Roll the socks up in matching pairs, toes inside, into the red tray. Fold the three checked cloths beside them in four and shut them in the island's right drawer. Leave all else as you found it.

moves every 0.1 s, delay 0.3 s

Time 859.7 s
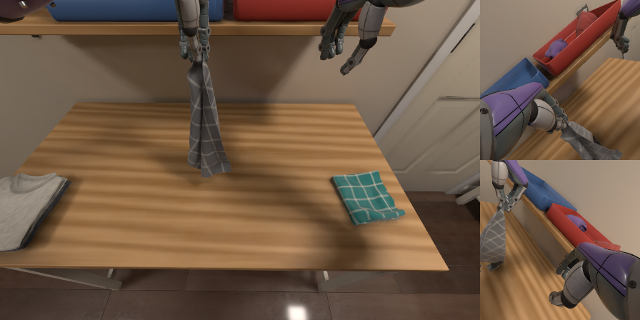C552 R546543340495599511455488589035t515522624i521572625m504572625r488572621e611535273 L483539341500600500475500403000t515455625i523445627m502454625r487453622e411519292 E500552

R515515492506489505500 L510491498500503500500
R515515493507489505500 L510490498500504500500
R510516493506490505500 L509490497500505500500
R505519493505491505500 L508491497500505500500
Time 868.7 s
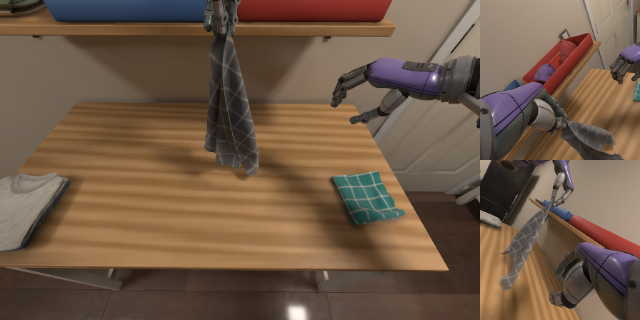C552 R555563333468591528431458559035t515522624i521572625m504572625r488572621e625538243 L494528338500600500457500410000t515455625i523446627m502453625r487453622e419513295 E500552

hold
hold
hold
hold
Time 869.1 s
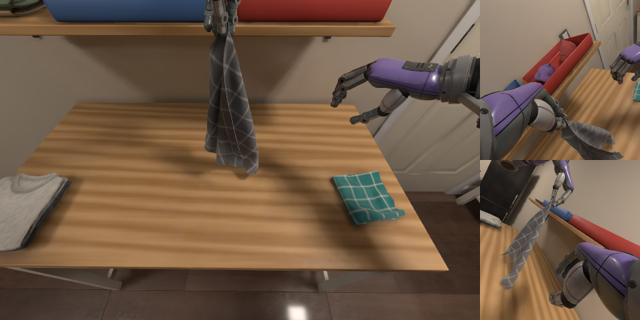C552 R555563333468591528431458559035t515522624i521572625m504572625r488572621e625538243 L494528338500600500457500410000t515455625i523446627m502453625r487453622e419513295 E500552

hold
hold
hold
hold
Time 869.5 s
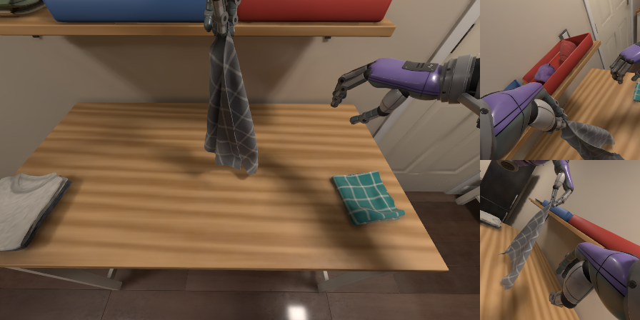C552 R555563333468591528431458559035t515522624i521572625m504572625r488572621e625538243 L494528338500600500457500410000t515455625i523446627m502453625r487453622e419513295 E500552

hold
hold
hold
hold
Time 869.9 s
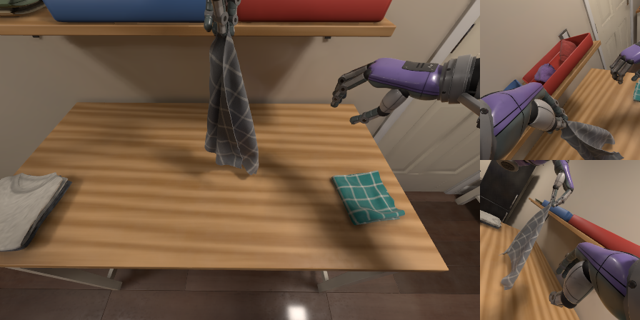C552 R555563333468591528431458559035t515522624i521572625m504572625r488572621e625538243 L494528338500600500457500410000t515455625i523446627m502453625r487453622e419513295 E500552

hold
hold
hold
hold
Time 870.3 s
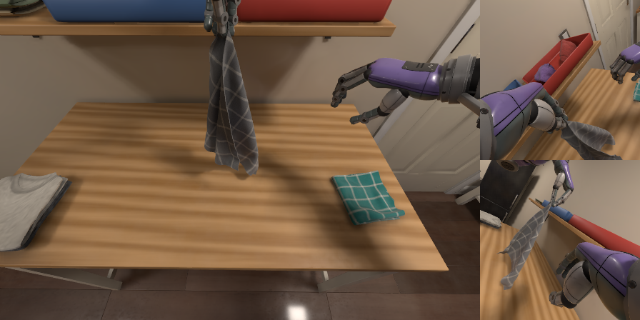C552 R555563333468591528431458559035t515522624i521572625m504572625r488572621e625538243 L494528338500600500457500410000t515455625i523446627m502453625r487453622e419513295 E500552

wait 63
R496503498496503505500t500501500i500498500m500499500r500499500
R492507496492507510500t500503500m499500500r500498500
R489509496491509512500t500509499i500495499m500498500
R489509496491509512500t500501500i500499500m500500501
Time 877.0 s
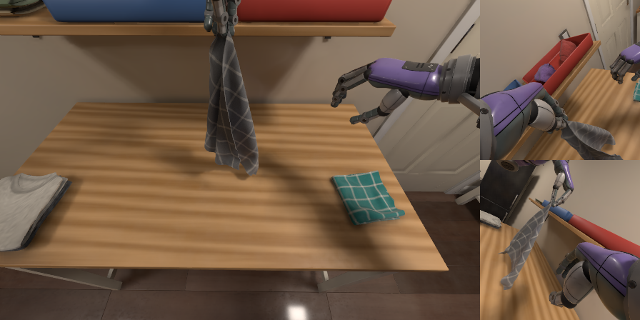C552 R555563333468591527432458559035t515522624i521572625m504572625r488572621e625539243 L494528338500600500457500410000t515455625i523446627m502453625r487453622e419513295 E500552

R489508495490510512500m500499500
R489508495490510512500
R488509495490509512500i500501500m500499500
R488509495491509512500
